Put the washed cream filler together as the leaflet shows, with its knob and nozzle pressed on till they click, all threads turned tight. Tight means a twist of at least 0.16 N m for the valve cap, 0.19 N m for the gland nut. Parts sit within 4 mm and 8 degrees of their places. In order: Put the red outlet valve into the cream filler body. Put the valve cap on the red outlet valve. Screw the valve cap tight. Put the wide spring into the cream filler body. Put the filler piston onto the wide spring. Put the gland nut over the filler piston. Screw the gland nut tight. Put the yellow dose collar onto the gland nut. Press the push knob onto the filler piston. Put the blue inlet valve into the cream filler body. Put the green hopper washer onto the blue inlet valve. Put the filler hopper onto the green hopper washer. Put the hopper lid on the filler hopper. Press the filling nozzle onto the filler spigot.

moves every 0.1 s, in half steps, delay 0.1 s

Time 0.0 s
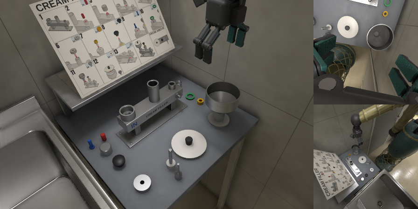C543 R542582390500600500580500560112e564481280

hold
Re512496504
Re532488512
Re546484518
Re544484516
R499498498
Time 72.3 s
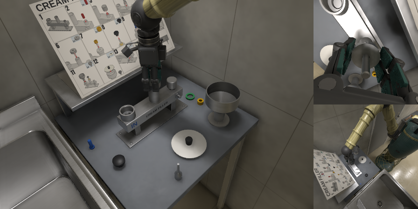C543 R493618406499600499521501598053e571497340

R497500499502616499500
R499502498502616499494
R499502498499614498500
R499502498499614498500
R499502498499614498500
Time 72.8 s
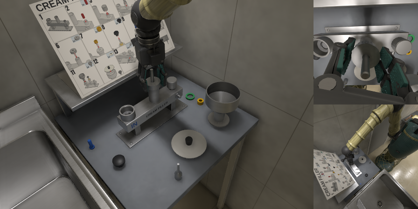C543 R493618407499600500595501531053e554495325

R499504498501614497500
R499504498501612497500
R499504498499612496500
R501504497499606496500
R501504497499568498500
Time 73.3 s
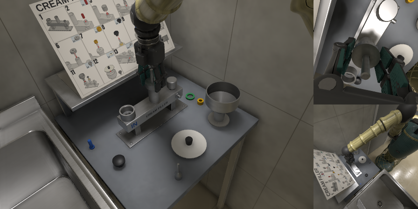C543 R493617407499600501575501433053e534499311

R501504497499526498500
R501504497
hold
R500500500500500500500
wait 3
R499502498500452500510
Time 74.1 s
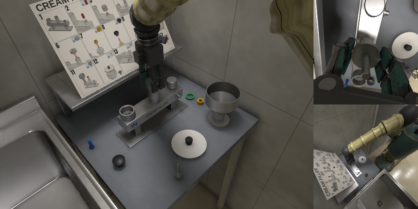C543 R493617407500600501559501419053e529502307

R501502497500406500500
R502500499498388501500
R500498500500388500500
R498498501500388500500
R499498498500388500500
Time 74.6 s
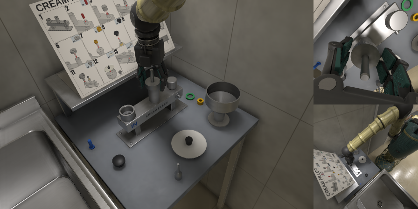C543 R493618407500600501598500482063e542497316

R500498500501388502500
R500498500501388502500
R500498500500388500500
R500498500500388500500
R501498502500388500500
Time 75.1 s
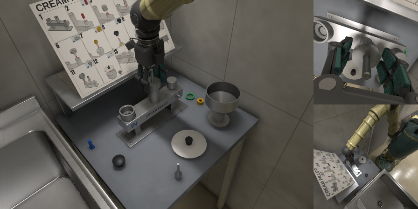C543 R493618406500600501565500576063e561495331

R500498500500404500485
R499500498498480501500
R499502496498564501500
R497500497500606500500
R499498496502614499500
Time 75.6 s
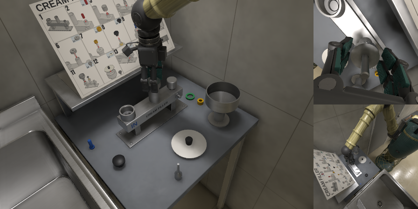C543 R493618407499600499531501595063e569496338

R499500498500612500500
R499500498499612498500
R499500498499614498494
R501500496499614498500
R501502496499612498500
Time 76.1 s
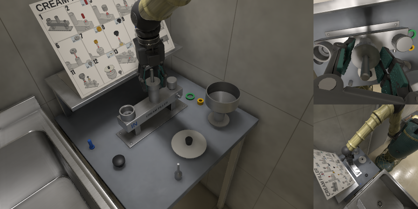C543 R493618407499600500598501520053e550495322

R501502496499612498500
R501502496499612498500
R501502496499596496510
R499502496499520496500
R500500500501436497500
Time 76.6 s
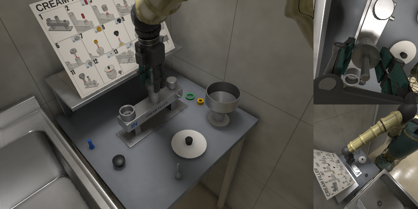C543 R493618406499600500569501428056e531501309

R503498503500394500500
R503498501500386500500
R499498498501386502500
R497498499501388502500
R500498500500388500500
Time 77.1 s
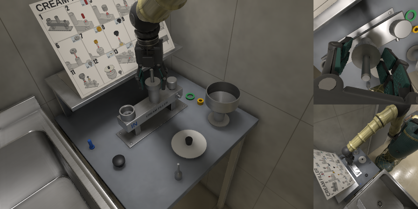C543 R493618406500600501600500503063e546496319

R501498502500388500500
R500498500500388500500
R500498500500388500500
R500498500500388500500
R500500500500404500485
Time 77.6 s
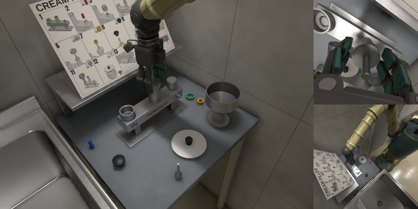C543 R493618406500600500547500588063e565496335

R499500498498482501500
R499500496498564501500
R496500495500606500500
R499500496502612499500
R502500499500612500500
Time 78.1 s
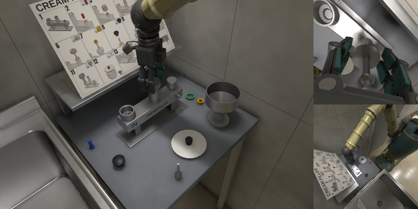C543 R493618406499600500550501586063e565496335

R499502498498612501500
R499502498499614498500
R499502498499612498495
R499502498499612498500
R501504497499612498500
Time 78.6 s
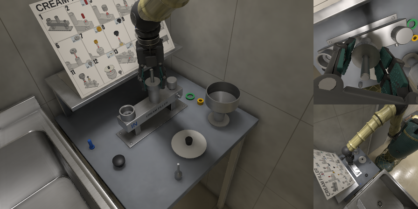C543 R493618407499600501600501499052e546496319

R501504497499612498500
R501504496499598498511
R499504496499520498500
R499502498499436498500
R501502497499394498500
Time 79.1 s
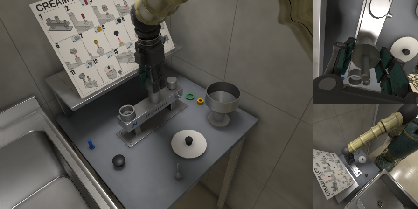C543 R493618407499600501571501430052e532501309

R501502497500386500500
R499502498500384500500
R499500498498384501500
R500498500500386500500
R500496500500388500500
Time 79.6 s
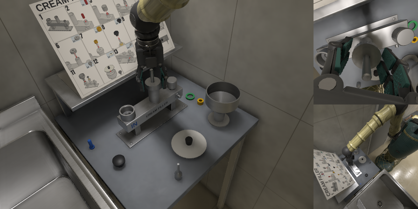C543 R493619406500600501597500524063e550495323

R500496500500388500500
R500498500500388500500
R501500502500388500500
R500498500500404500485
R499498498498482501500
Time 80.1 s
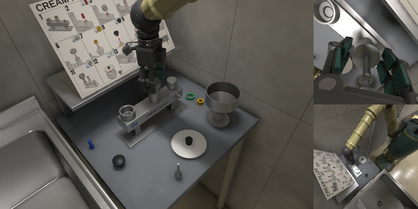C543 R493618406500600500528500596063e569496338

R499500496498564501500
R497502499500606500500
R497502499500614500500
R499502498500616500495
R499502498499614498500
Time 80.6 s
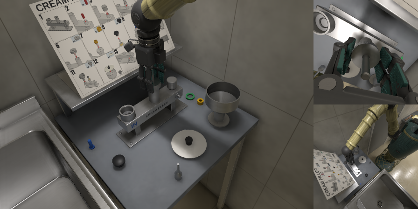C543 R493618406499600500567501574052e561495332

R499504498499614498500
R499504498499614498500
R499504498499614498500
R499504498499612498500
R501504497499612496500
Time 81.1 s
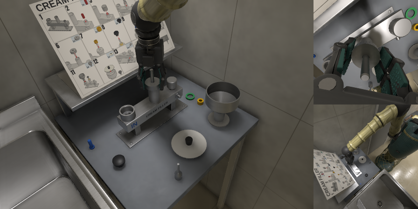C543 R493618407499600500598501478052e542497317

R501506497499606496500
R499506498499568496500
hold
R501504497499504498500
hold
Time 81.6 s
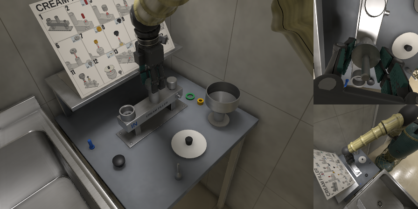C543 R493618407500600501560501420052e529502307

hold
R500500500500500500500
hold
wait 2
R499502498499452498511
R499504498499406498500
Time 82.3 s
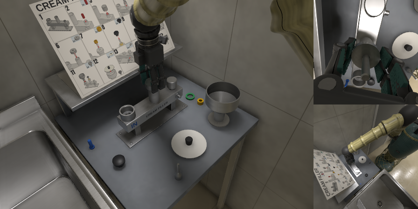C543 R493618407500600501562501422052e529502307

R502502499498388501500
R502498499499386503500
R499498498501386502500
R497496499500388500500
R500498500500388500500
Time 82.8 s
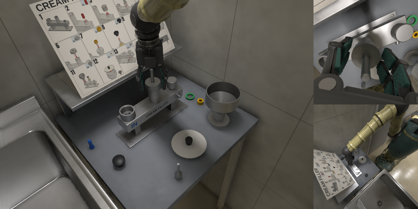C543 R493619406500600501599500514063e546496320

R501498502501388502500
R500498500501388502500
R500498500500388500500
R500500500500388500500
R500500500500404500485
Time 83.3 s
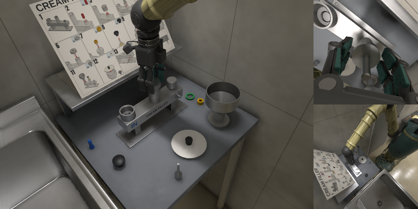C543 R493618406500600500537500593063e565496335

R500498500500482500500
R499500498500564500500
R497500499500606500500
R497500499500616500500
R499502498500616500495
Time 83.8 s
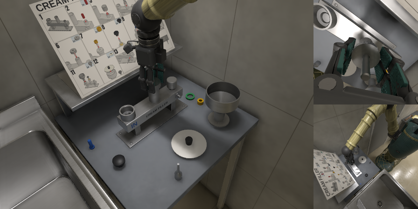C543 R493618406499600500558501581052e565496335

R499502498499614498500
R499502498499614498500
R499502498499614498500
R499504498499612498500
R499504498499612498500
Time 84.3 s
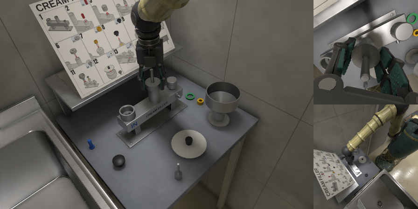C543 R493618407499600500599501489052e546496320

R499504498499614496500
R499504498499598496511
R499504498501520496500
R502502499501436497500
R504498501500396500500
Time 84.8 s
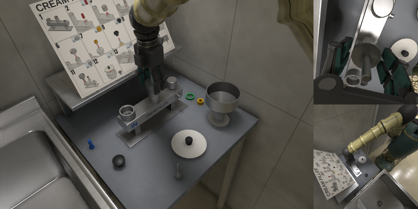C543 R493619406501600501577500436063e531501310

R503496501500388500500
R498498501500386500500
R497498499500386500500
R500498500501388502500
R500498500499388503500
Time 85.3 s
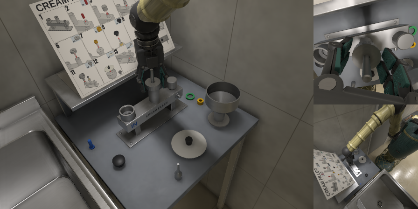C543 R493619406500600501594500534063e550496323

R500498500500388500500
R500498500500388500500
R500498500500390500500
R500498500500404500485
R500500500500480500500
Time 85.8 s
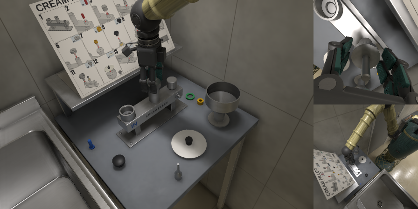C543 R493619407500600500519500598062e569497339

R499502498500564500500
R499502498500608500500
R499502498500616500500
R499502498500616500495
R499504498499614498500
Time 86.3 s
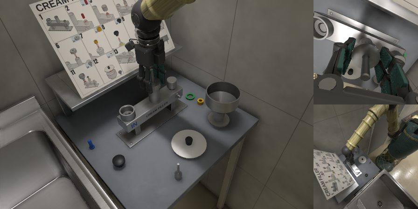C543 R493618407499600500574501567052e562495332

R499504498499614498500
R499504498499614498500
R499504498499614498500
R499504498499614498500
R501506497499614496500
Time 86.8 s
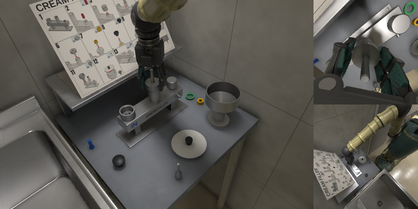C543 R493618407499600501595501469052e542497317

R501506496499600496511
R499504496501522497500
R500502500501438497500
R503496503500396500500
R503498501500386500500
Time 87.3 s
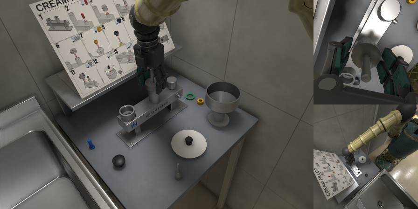C543 R493619406500600501588500452063e534500311

R497498499500386500500
R497496499500388500500
R500498500501388502500
R501498502501388502500
R500498500500388500500
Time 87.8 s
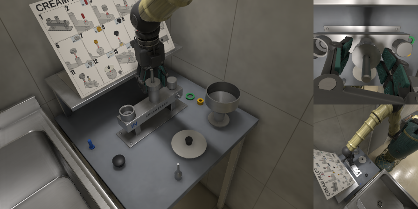C543 R493619406499600501585500553063e554495326

R499498498500388500500
R500500500500388500500
R501500502500404500485
R500500500500482500500
R499500496500564500500
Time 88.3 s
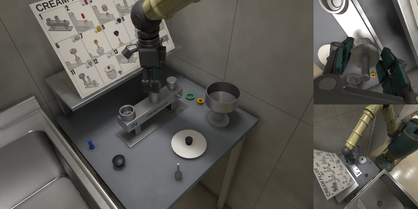C543 R493619406499600500509500600053e572498341

R499500498500606500500
R499500498500614500500
R499500498500616500494
R499502498499614498500
R499502498499612498500
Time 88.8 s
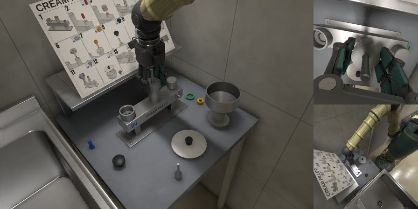C543 R493619407499600500587501549052e558495329

R499502498499612498500
R499502498499614498500
R499502498499614498500
R501502497499612496500
R501504497499604496500
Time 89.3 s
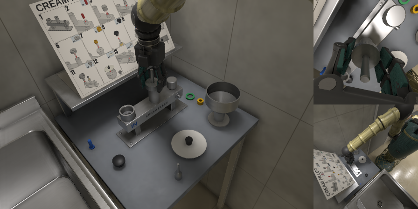C543 R493619407499600501586501449052e538498314

R499502498499566496500
R499502498499524496500
R501502497499504498500
hold
hold
R499500498500500500500
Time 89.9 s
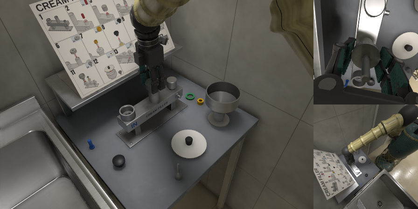C543 R493618407500600501559501419052e529502307

hold
hold
hold
R500500500500500500500
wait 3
R499500498500490500511
R499500498499450498500
R501502497499410498500
R502500499500390500500
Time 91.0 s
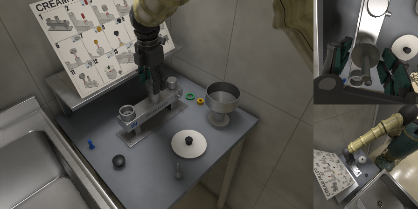C543 R493619406501600501570500429063e531501309

R500498500499388503500
R498498501499388503500
R500498500500388500500
R500498500500388500500
R500496500501388502500
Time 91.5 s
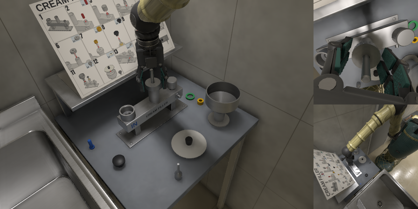C543 R493619406500600501597500524063e550496323

R500498500501388502500
R500500500500388500500
R500500500500388500500
R500498500500404500485
R502498499500482500500
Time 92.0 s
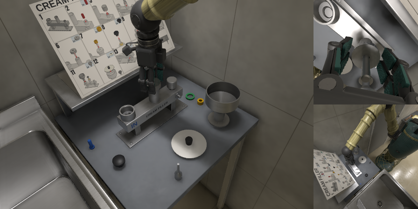C543 R493619406500600500528500596063e569497339

R499500498500564500500
R497500499500606500500
R497502499500610500500
R500500500500490500494
hold
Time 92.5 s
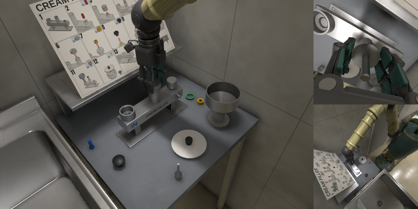C543 R493619407499600500565501576052e562495332

hold
hold
hold
R500500500500510500490
R500500500499522498500
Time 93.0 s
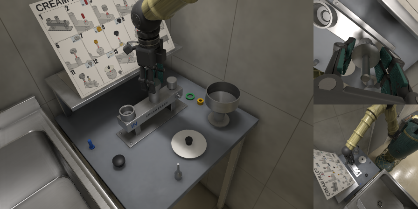C543 R493619406499600500546500589052e566496336

R500500500499530498500
R500500500499528498500
R500500500500518500500
hold
hold
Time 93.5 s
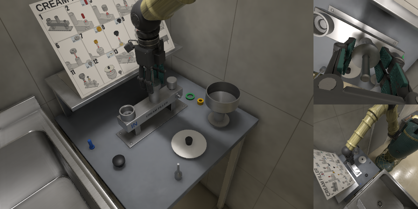C543 R493619407500600500562500579051e562496333

hold
hold
R500500500500502500511
hold
hold
hold
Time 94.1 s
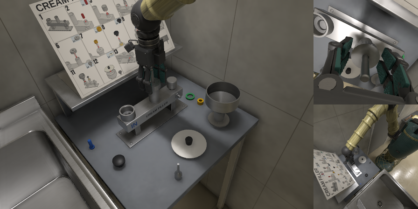C543 R493619407500600500562500578063e562496333

R499480498
R499448498
R503420497
R505408496
R520422495499498498500
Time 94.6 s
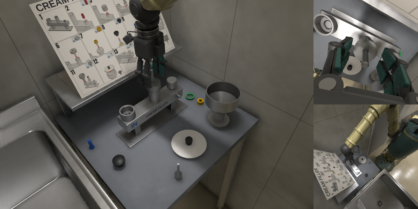C543 R494609407499600500563500578063e565492330

R540450492499494498500
R558484497500490500496
R568510508500488500500
R573534521500488500497
R574554529499488498500
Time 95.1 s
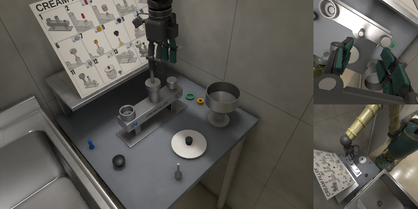C543 R505599406500600500558500582059e576487327

R571564534500486500497
R568570536500486500500
R563576535500486500500
R559580534500486500500
R554582534502486499496
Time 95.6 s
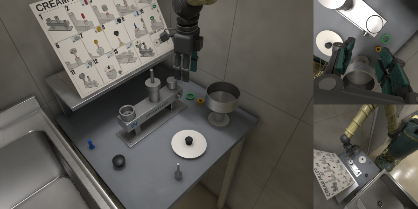C543 R524616415500600500547501588054e587491338

R550584533502486499500
R544588529502486499500
R539592527500486500500
R528586520500488500500
R517572511502490499500
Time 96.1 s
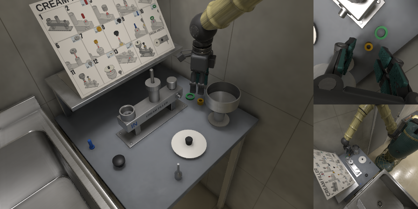C543 R537640423500600500535500594050e592502353

R506546504502494499500
R502518499
hold
hold
hold
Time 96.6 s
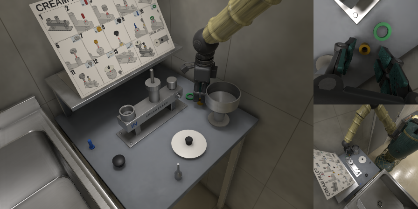C543 R539651425500600500530500595050e591508358

hold
hold
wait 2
R499516496500500500495
R498532494500500500492
R499536496
